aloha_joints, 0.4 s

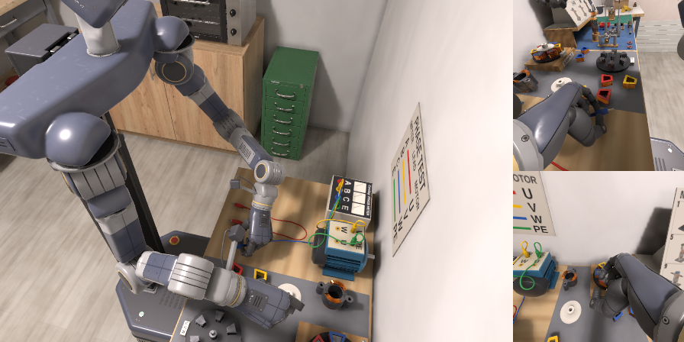R joints 43 20 -16 114 35 -86 16, 498 -281 1009, 28 47 -84, 93 -34 12, 9, tips 17 30 106, 18 64 108, 6 44 74, -10 41 66, -21 39 60. L joints 20 30 -69 86 62 -65 -7, 351 -108 851, -44 -24 -87, -48 87 0, 0, tips 18 -35 106, 19 -57 108, 7 -44 63, -10 -41 57, -22 -41 51. Torso joints 612. Base. Camera 498 -593 1743, -14 66 -74, 97 23 1
[0.357, 0.526, -1.199, 1.506, 1.090, -1.140, -0.128, 0.00, 0.018, -0.035, 0.106, 0.019, -0.057, 0.108, 0.007, -0.044, 0.063, -0.010, -0.041, 0.057, -0.022, -0.041, 0.051, 0.754, 0.349, -0.278, 1.988, 0.611, -1.497, 0.285, 0.09, 0.017, 0.030, 0.106, 0.018, 0.064, 0.108, 0.006, 0.044, 0.074, -0.010, 0.041, 0.066, -0.021, 0.039, 0.060, 0.612, 0.000, 0.000, 0.000]

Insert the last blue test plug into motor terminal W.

[0.355, 0.586, -1.208, 1.565, 1.081, -1.162, -0.064, 0.00, 0.019, -0.044, 0.101, 0.021, -0.048, 0.103, 0.007, -0.045, 0.063, -0.011, -0.043, 0.056, -0.021, -0.041, 0.051, 0.754, 0.349, -0.278, 1.987, 0.611, -1.497, 0.285, 0.09, 0.017, 0.030, 0.106, 0.018, 0.064, 0.108, 0.006, 0.044, 0.073, -0.010, 0.041, 0.065, -0.021, 0.039, 0.059, 0.612, 0.000, 0.000, 0.000]
